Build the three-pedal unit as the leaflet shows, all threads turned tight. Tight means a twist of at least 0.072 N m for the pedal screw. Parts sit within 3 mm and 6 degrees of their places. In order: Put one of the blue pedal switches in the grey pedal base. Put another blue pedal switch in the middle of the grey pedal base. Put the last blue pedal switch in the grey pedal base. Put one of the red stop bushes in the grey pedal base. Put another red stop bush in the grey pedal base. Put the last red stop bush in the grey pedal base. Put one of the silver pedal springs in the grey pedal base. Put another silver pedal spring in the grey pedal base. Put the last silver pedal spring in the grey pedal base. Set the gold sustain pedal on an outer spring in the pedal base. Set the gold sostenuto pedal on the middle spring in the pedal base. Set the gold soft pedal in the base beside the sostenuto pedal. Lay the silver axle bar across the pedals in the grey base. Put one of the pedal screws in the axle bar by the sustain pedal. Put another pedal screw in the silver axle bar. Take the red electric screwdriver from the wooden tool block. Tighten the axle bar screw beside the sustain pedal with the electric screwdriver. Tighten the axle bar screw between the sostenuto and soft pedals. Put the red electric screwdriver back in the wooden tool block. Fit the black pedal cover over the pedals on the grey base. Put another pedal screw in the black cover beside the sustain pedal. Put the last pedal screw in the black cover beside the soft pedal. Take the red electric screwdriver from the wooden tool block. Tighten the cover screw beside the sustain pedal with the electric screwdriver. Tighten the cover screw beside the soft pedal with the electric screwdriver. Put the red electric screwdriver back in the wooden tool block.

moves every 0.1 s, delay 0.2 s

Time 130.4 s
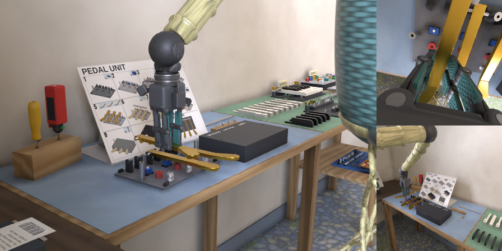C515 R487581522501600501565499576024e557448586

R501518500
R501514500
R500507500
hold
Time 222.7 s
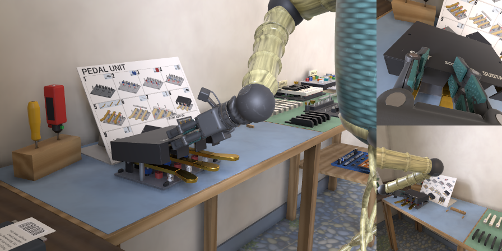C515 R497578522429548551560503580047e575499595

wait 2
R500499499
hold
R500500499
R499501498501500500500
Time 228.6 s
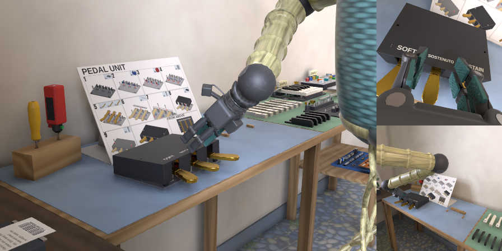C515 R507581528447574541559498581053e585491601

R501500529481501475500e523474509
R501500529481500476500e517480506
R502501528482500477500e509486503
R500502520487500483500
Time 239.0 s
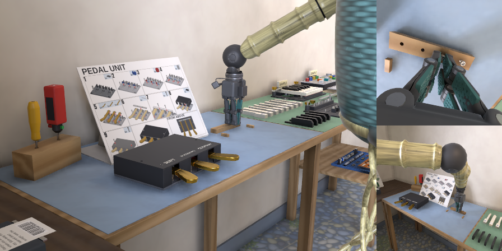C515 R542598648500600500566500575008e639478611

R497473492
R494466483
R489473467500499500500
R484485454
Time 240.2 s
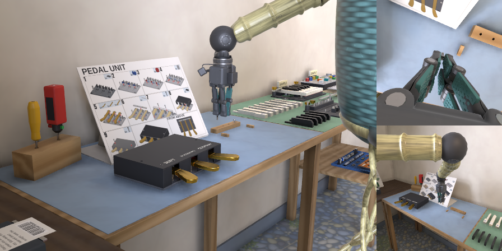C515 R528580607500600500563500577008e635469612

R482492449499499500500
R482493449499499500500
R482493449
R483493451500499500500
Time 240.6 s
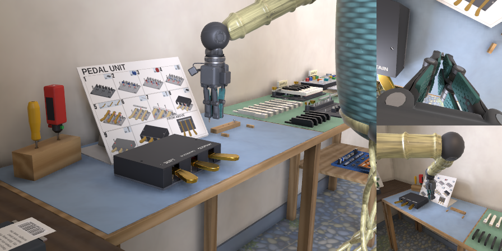C515 R520577584501600500562500579008e625468612

R487499461
R491507473499499500500
R495512486499499500500
R498513495
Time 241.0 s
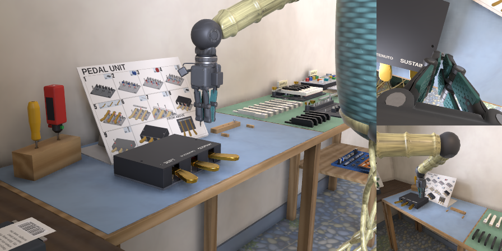C515 R513575564501600501561499579008e611466610

R500508499
hold
hold
hold
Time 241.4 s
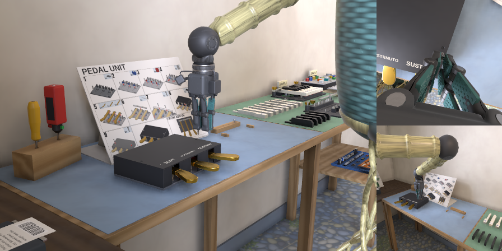C515 R512580560501600500560500580008e607469609

R499502501499500501500
R498504502498500503500
R498505502497500503500e510509502
R498505502497500503500
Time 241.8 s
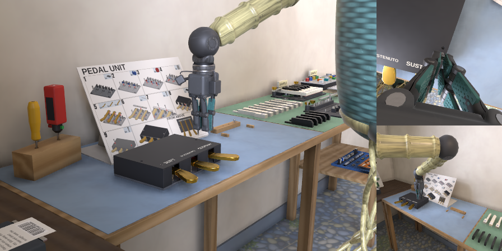C515 R511580561500600499560501580008e608469609

R499505501
R499503500499500501500
hold
hold
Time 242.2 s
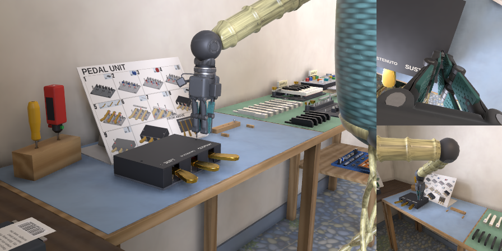C515 R511582562496600495560506580008e611472610

R500500500
hold
hold
hold
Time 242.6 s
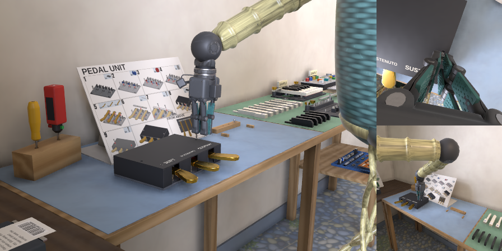C515 R511583561496600495560507580008e611473610

hold
R499500500
hold
R499501500
R500502500
R500502500
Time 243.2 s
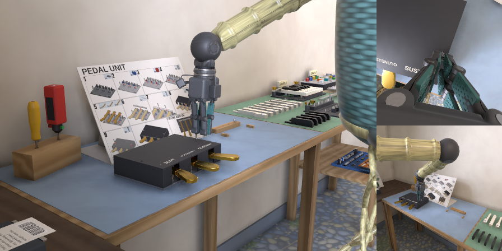C515 R511583562496600495560507580008e611473610

R500502500
R500502499
R500502499
hold
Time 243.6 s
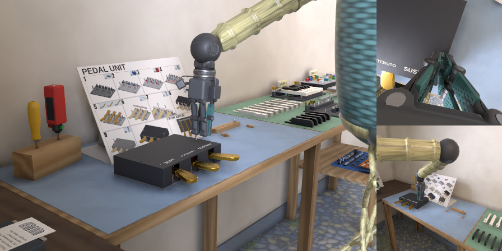C515 R510584562496600495560507580008e611473610

R500500500
R500500500
R500501500
hold
R500502499
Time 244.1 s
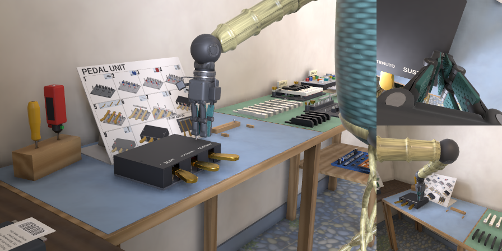C515 R510585562496600495560507580008e610473610

R499502499
R500503500
R500504500
R500505499
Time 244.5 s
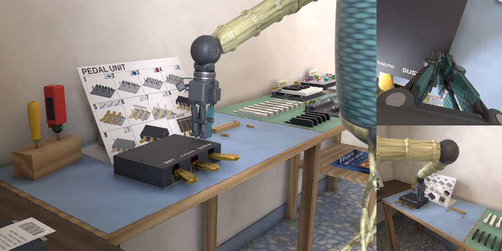C515 R510585562496600495560507580008e610474610

R500505499
hold
R500501500
hold
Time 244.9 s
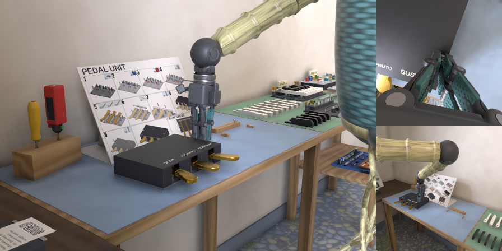C515 R511588562496600495560506580008e610475610

hold
hold
R499500499500500499511
hold
hold
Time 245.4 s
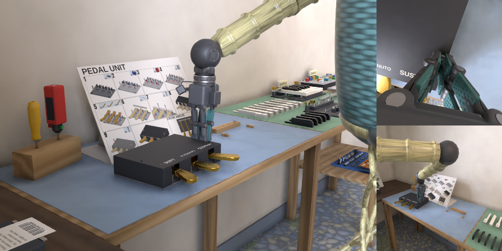C515 R511588562496600495560507580008e610475610

hold
R501496500
R501490501
R504487509
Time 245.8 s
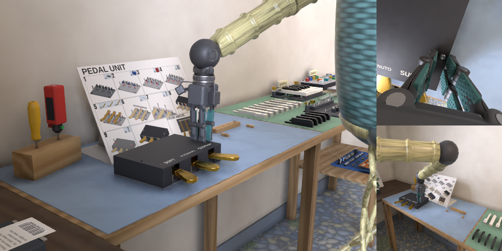C515 R510588562497600495560506580019e609475610

R509487523501501500500
R514491536501501500503
R518497545501501500500e534497504
R520502548501501500500e534501503
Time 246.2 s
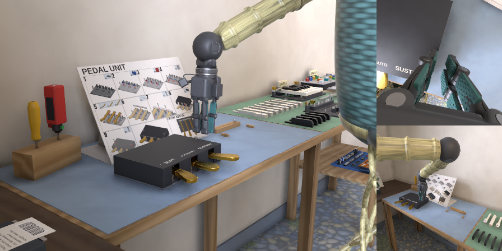C515 R512583567496600496560506580019e614472610

R520503548502501500500e531499502
R520502548502501500500e529499501
R520502548502501500500
R520502549502501500503
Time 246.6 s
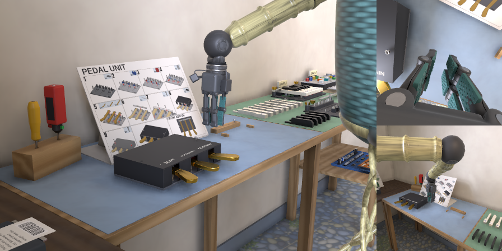C515 R522583589496600497561505579022e628471612

R519503549502502500500
R519503549
R519502548501501500500
R519501548502501500503
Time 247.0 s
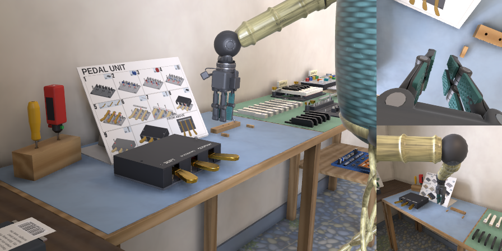C515 R531585611496600499563503577025e638471612

R519501548502501500500
R520502548502501499500e513506498
R520503548502501499500
R519503546502501500500
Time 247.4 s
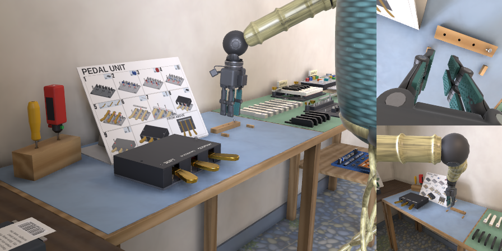C515 R539585633496600501564502577028e645471611

R517504542502502500500
R513506531502501500503
R506510516
R502509505
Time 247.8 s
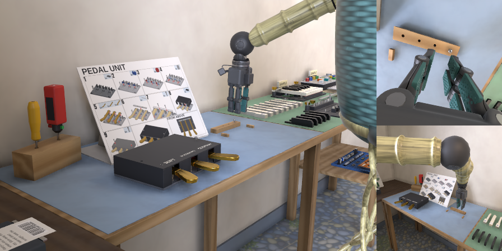C515 R547587652496600503566500575028e648473611

R500505500
hold
hold
hold
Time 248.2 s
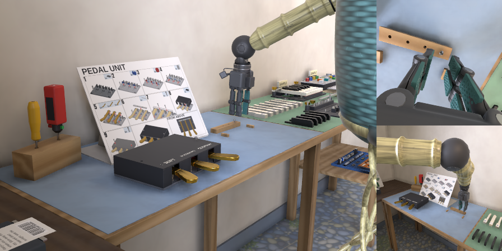C515 R549591655496600503566500575031e647474611

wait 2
R500503499500500500497
R500507499500500500494
R499512499
R499513499500500500497
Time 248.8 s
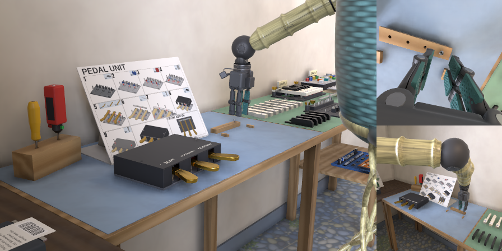C515 R549591655496600504566500575030e647475611

R500512499
R500509499
R500504499
hold
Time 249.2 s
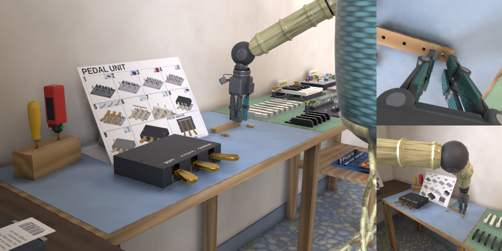C515 R548597655496600503566500576022e645477611

R500499500500500500478
hold
hold
hold
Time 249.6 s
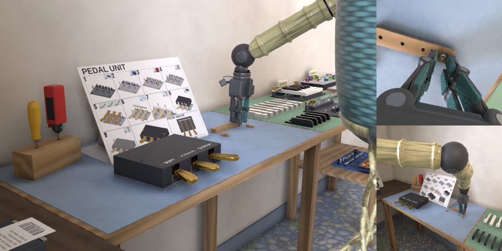C515 R549598655496600503566500576010e644477611

R500498499
R500493499
R499485498
R496474493
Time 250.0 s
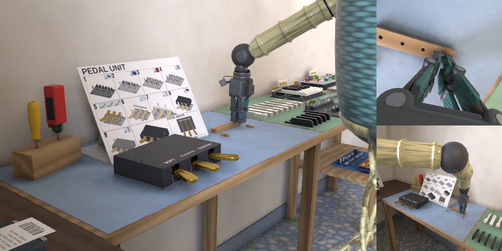C515 R549598655496600503566500576008e645477611

R492468485
R485475470e503490500
R479488458e495496501
R476495453e490497501
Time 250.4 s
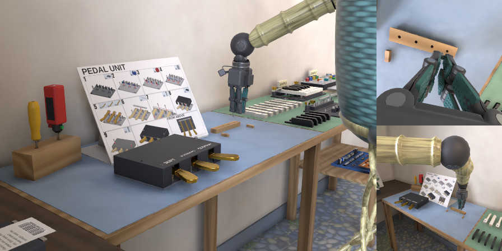C515 R546587650496600504566500575008e647473611

R475495452499499500500e488498501
R475494452
R476496451500499500500
R476496451
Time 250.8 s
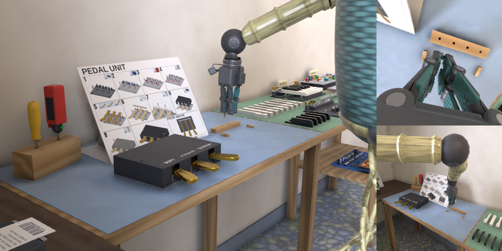C515 R536584630496600503565500576008e644471611

R476495452
R476495452499499500500e477501501
R476495453
R476496452
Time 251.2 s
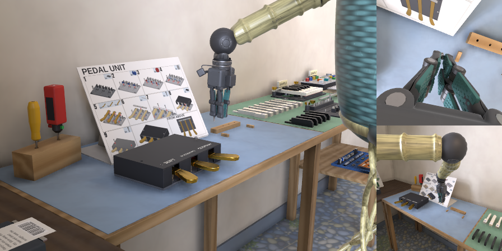C515 R527582611496600504565499576008e635469612

R475495452500499500500
R475496452
R476495453e468502497
R477495452499499500500
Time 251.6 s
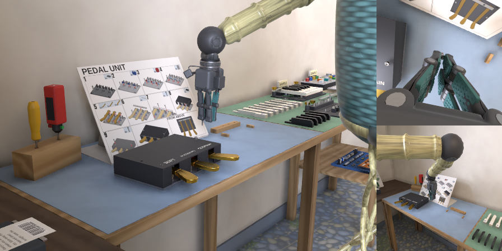C515 R514580588496600504563499578008e623469611

R476496452
R475496452
R475495452500499500500
R476495453e462503490
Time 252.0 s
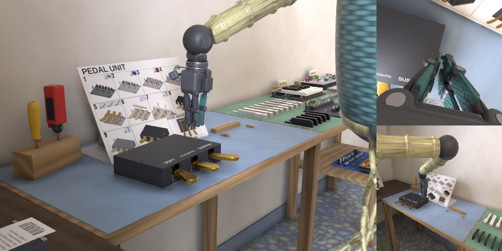C515 R504578567496600503562500578008e608469609

R477495453
R477496452499499500500
R476495452
R476496452500499500500e458503482
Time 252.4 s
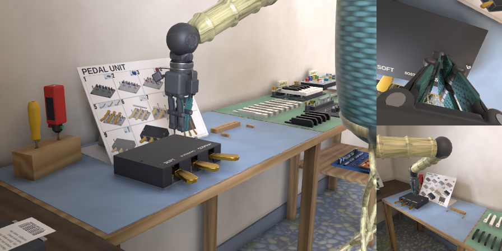C515 R493576547496600503562500579008e590469605

R476495452e459504481
R477495453e461503481
R478496457500499501500e464503479
R483503466
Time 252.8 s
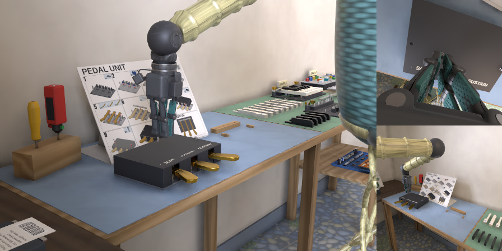C515 R484575529497600503561499579008e572470597

R488510476
R494513488499500500500
R498512496
R500507500
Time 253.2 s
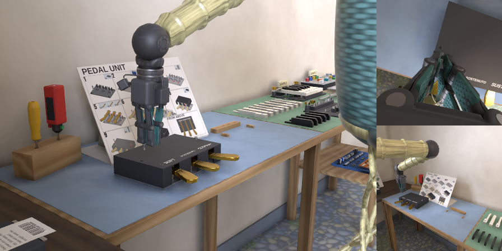C515 R476577513496600503560499580008e558472589

hold
R500500500
hold
R500501500
R499503501499500502500
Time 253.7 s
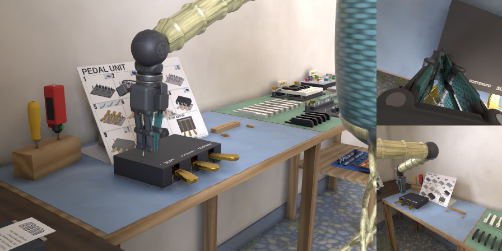C515 R476579513496600503560500580008e557475588

R498506502499500503500
R499507502499500503500
R500506502
R500504501
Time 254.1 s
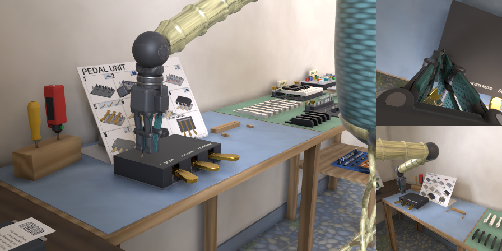C515 R475581513494600502560502580008e558476589

hold
R500500499
hold
hold
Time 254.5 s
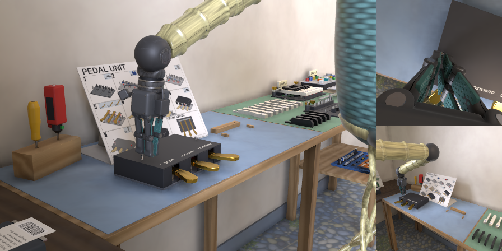C515 R475583514492600501560503580008e559477589

hold
R500500501
hold
R500501501
R500502500
R500503500
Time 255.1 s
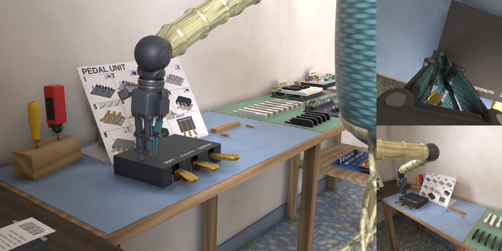C515 R475583514492600501560503580008e559477589

hold
R500502500
hold
R500501500
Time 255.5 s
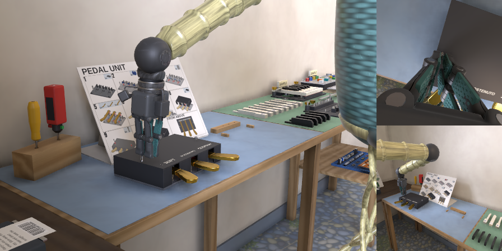C515 R475584514492600501560503580008e559478589

R500501500
R500502500
R500502500
R500502499
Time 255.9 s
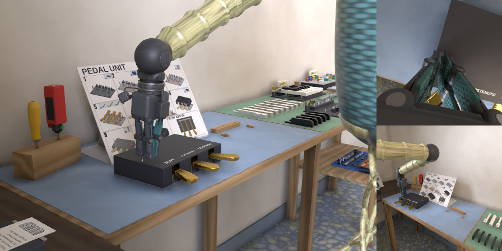C515 R475584514492600501560503580008e559478589

R500502499
R500503500
R500504500
R500505500
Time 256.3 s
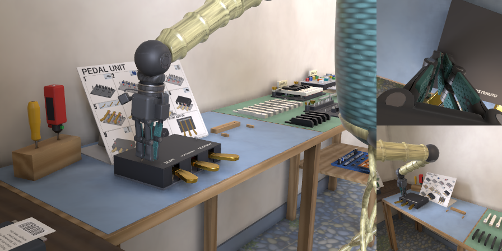C515 R475585514493600501560503580008e559479589

R500504500
R500502500
hold
hold
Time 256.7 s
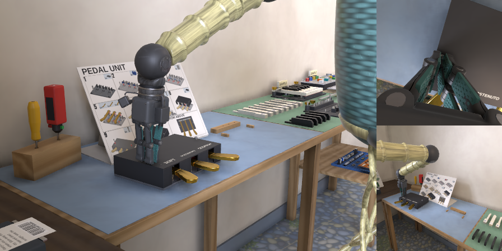C515 R475587514493600501560503580008e559480589

R500500499500500500511
hold
hold
hold
R500499500
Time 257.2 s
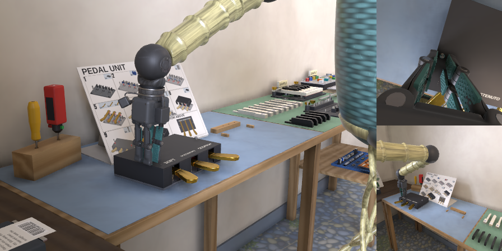C515 R475588514492600501560503580018e559480589

R500494500
R500486500
R500473500e506487505
R500462500
R500454500
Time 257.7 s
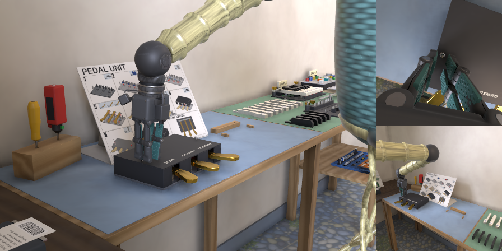C515 R475586514492600501560503580019e559478589

R499450499500501500504
R499448500500505499500
R498448502499511499508e506473502
R494449504499517498500e505476501
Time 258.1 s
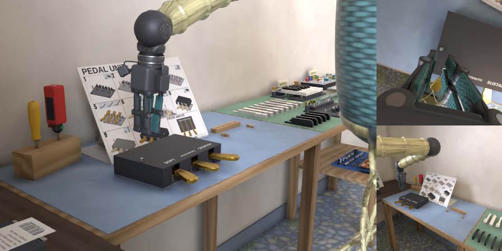C515 R475568514492600501560504580019e562467591

R489453507500521498507
R476464513500524498500
R464477519499525498505
R457489524499524499500
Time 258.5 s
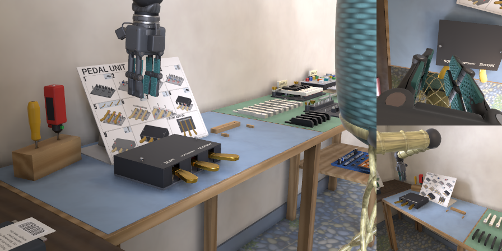C515 R473546515494600502574504567032e563455591

R456498527500522499506e481506488
R456501527500521499500
R455501526499521500505
R455501526500521500500
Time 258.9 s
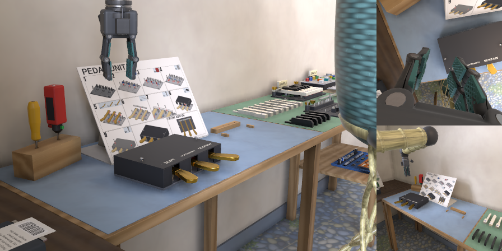C515 R455537526497600503595502532049e557454586

R455501526500521500506
R455501526500520500500
R455501527500520500505
R455502527500521501500
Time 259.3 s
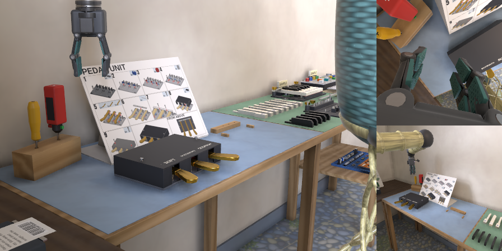C515 R436537537500600502600500500060e546456579

R456502526500521501504
R461507523500519501500
R467511519500516501500
R481514511501509500500
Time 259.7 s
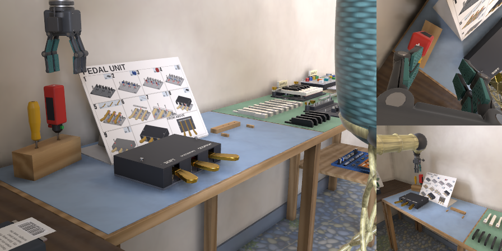C515 R417537549501600500595499469070e534461567

R494514504
R500509501501500501500
hold
R500501500
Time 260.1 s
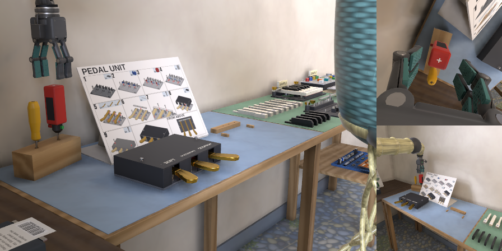C515 R407542554501600500589499455070e526467557

hold
R500501499500500500497
R501504500500501500500
R501509500500501500494
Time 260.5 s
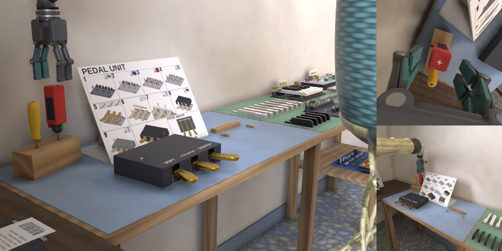C515 R407543555500600500589500455070e526468557

R500517500
R499523499500500500497
R499525500
R500525500501500501497
